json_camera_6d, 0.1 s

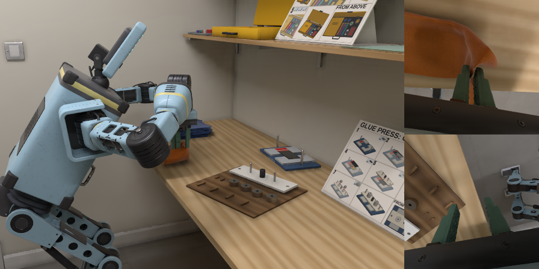R -76 35 1340, -1 96 27, -96 7 -27, 40. L -107 46 1695, 3 98 19, 29 18 -94, 8. Base. Camera 613, 0 -96 -28
{"right": {"position": [-0.076, 0.035, 1.340], "rotation": [0.284, 0.263, -0.922, -0.959, 0.072, -0.275], "gripper": 0.040}, "left": {"position": [-0.107, 0.046, 1.695], "rotation": [0.957, -0.084, 0.278, 0.288, 0.175, -0.941], "gripper": 0.008}, "base": [0.000, 0.000, 0.000]}

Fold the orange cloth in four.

{"right": {"position": [-0.077, 0.035, 1.340], "rotation": [0.284, 0.262, -0.922, -0.959, 0.072, -0.275], "gripper": 0.040}, "left": {"position": [-0.121, 0.027, 1.736], "rotation": [0.957, -0.080, 0.280, 0.287, 0.104, -0.952], "gripper": 0.005}, "base": [0.000, 0.000, 0.000]}
